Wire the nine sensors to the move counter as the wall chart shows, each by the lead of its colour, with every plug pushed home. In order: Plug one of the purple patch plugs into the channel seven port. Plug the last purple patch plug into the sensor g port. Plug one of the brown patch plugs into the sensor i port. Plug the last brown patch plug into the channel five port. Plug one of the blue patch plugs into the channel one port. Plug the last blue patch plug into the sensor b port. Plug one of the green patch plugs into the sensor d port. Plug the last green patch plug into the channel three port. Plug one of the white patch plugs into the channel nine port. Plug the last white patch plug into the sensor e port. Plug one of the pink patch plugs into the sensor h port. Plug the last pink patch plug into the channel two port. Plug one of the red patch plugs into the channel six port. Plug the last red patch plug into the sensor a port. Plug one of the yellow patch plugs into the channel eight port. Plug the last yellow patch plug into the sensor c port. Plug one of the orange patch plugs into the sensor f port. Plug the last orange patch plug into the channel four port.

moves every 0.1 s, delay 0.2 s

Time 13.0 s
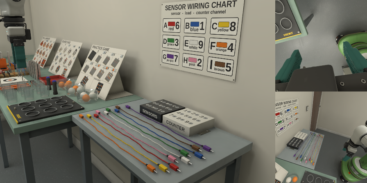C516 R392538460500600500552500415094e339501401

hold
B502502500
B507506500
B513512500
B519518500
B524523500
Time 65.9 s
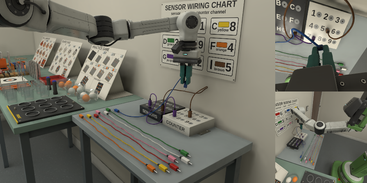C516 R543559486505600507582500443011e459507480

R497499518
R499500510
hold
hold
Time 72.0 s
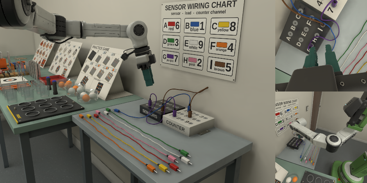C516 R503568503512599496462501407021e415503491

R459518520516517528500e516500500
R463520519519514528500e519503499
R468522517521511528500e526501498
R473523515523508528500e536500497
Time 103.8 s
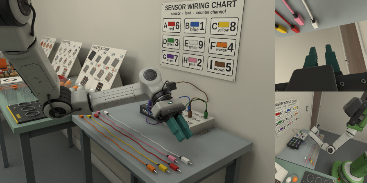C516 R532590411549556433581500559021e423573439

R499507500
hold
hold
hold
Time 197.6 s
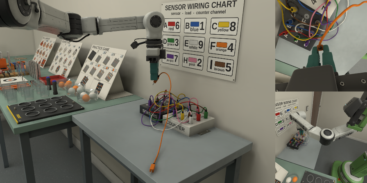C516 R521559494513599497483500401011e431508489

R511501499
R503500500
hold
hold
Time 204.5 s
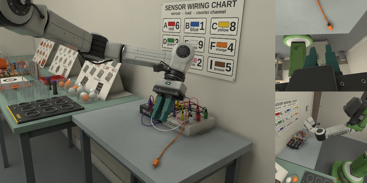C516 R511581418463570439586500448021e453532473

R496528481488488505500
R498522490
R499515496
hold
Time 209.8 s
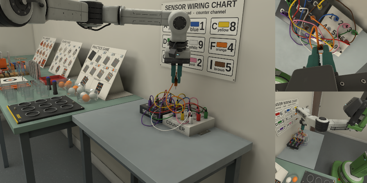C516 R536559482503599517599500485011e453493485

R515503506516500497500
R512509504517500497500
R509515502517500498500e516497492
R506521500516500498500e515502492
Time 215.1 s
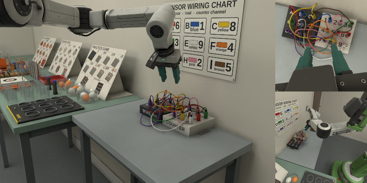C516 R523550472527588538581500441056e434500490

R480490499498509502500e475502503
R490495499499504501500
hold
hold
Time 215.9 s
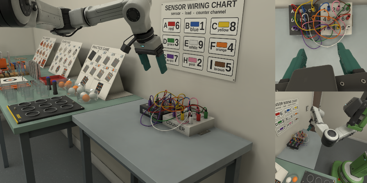C516 R514545471531590531571500430069e423501491

hold
hold
hold
hold
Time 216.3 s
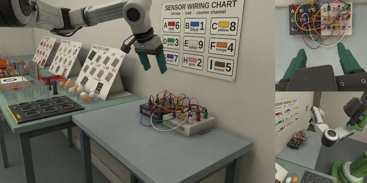C516 R514545471531590531571500430069e423501491

done
